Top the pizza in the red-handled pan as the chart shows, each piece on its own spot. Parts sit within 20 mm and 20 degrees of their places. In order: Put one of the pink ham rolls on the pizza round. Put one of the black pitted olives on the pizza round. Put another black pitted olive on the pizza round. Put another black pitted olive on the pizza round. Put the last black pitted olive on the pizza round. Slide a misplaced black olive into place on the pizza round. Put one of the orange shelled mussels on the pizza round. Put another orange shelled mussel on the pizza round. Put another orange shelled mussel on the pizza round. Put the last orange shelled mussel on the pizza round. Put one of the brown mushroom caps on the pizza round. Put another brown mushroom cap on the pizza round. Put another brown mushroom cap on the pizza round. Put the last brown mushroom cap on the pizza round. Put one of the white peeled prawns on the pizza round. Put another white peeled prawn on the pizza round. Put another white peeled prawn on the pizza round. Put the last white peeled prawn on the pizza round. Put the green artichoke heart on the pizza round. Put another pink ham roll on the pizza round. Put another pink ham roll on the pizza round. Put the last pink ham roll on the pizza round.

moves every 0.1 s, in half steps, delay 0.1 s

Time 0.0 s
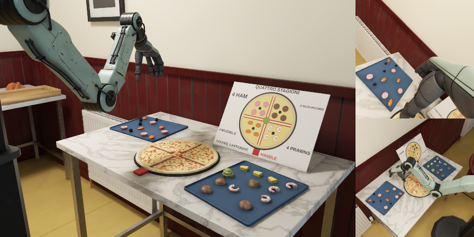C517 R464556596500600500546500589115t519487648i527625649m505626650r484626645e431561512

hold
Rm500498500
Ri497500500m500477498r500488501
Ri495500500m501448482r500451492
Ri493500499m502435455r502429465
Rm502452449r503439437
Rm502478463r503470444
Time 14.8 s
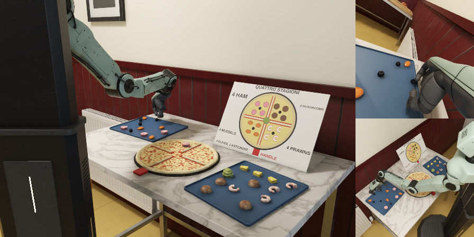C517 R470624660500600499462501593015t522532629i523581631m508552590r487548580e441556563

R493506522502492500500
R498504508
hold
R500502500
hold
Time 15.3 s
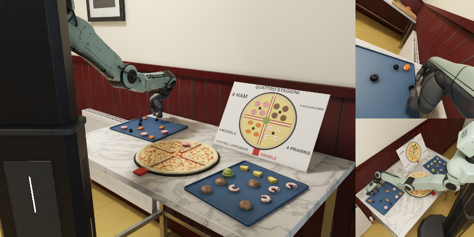C517 R469625664500600500458500591015t522532629i523581631m508552590r487548580e443551567

R500500500
hold
hold
hold
R502506500
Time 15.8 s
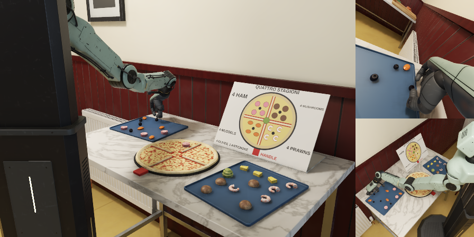C517 R469625664500600500458500591015t522532629i523581631m508552590r487548580e443552567

R502512500
R502514500
R500516500t500502500i500498500
R500512500t500505500i500495500
R500508500i500495500
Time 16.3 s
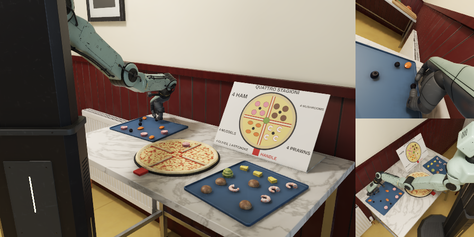C517 R469629664500600500458500591012t522534629i523579631m508552590r487548580e444550568

Ri501494500
Ri501494500
Rt500501500i501494500
Rt500502500i501494500
Rt500503500i500494500
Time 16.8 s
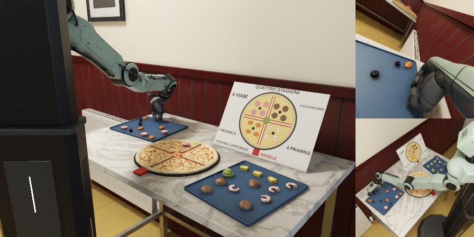C517 R469630664500600500458500591005t522538629i524571631m508552590r487548580e444549568

Rt500503500i500494500
Rt500500499i500498498r500500499
Rt500503498i501496497m500500497r500500497
Rt501505496i501495495m500500496r500500496
Ri501495497
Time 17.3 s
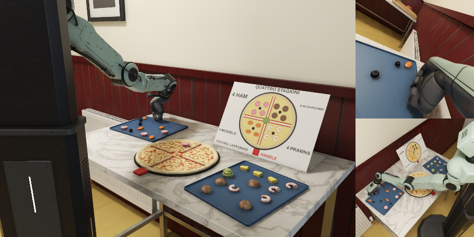C517 R469630664500600500458500591004t522538629i524568631m508552588r487549578e444550568

Rt501508497i501493497m500500496r500500496
R500490500m500500496
R500480500m500500496r500500497
R500472500t500507497m500500496r500501497
R498470498
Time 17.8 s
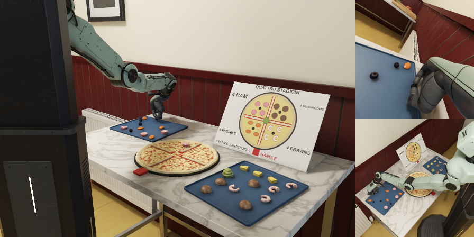C517 R469626664500600500458500591003t523538629i524568631m508552581r487549573e443551567

R500474500m500500496r500501497
R500482500
R500490500m500501497r500501497
hold
hold
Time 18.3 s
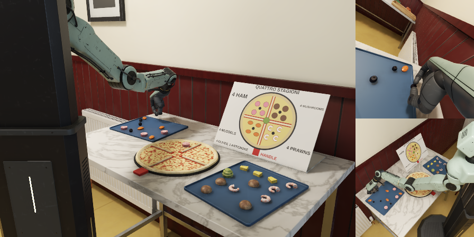C517 R469622664500600500458500591004t522538629i524568631m508553577r486550569e442553566

R503498488m500501499r500501499
R509494472500502500500
R513494449500506500500
R520494431500508500500
R525496411498508500500
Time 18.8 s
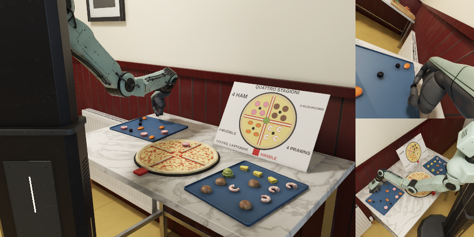C517 R472621656500600501461500592004t522538629i524568631m508554576r486551568e441558560

R528498394498508502500
R532502386498510502500
R534502382498510500500
R534502380498510500500
R534502380498512500500
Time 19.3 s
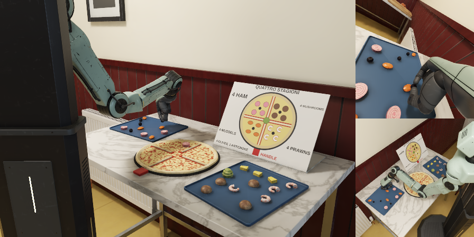C517 R480620627501600501469499595004t522538629i524568631m508554576r486551568e437574538

R534502380498512502500
R534502380498510502500
R534502380496510500500
R534502380496510500500
R534502382498510500500
